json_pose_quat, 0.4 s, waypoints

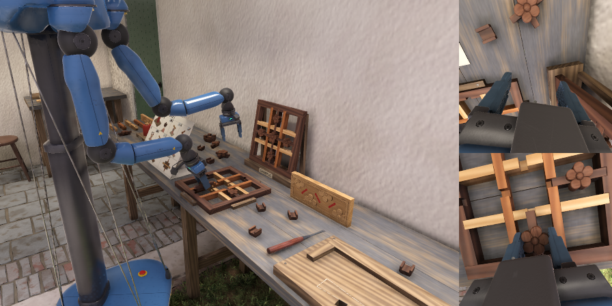R 438 9 57, 33 20 -92, 52 -85 0, 42. L 581 351 159, 12 8 -99, 97 21 13, 78. Base. Camera 496 -1337 714, 4 93 -36, 100 -5 -1
{"right": {"position": [0.438, 0.009, 0.057], "rotation": [0.054, -0.944, -0.264, -0.190], "gripper": 0.042}, "left": {"position": [0.581, 0.351, 0.159], "rotation": [0.021, 0.626, 0.776, 0.070], "gripper": 0.078}, "base": [0.000, 0.000, 0.000]}

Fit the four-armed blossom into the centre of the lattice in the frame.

{"right": {"position": [0.438, 0.009, 0.058], "rotation": [0.054, -0.944, -0.263, -0.189], "gripper": 0.032}, "left": {"position": [0.536, 0.462, 0.073], "rotation": [0.003, 0.691, 0.723, 0.002]}}
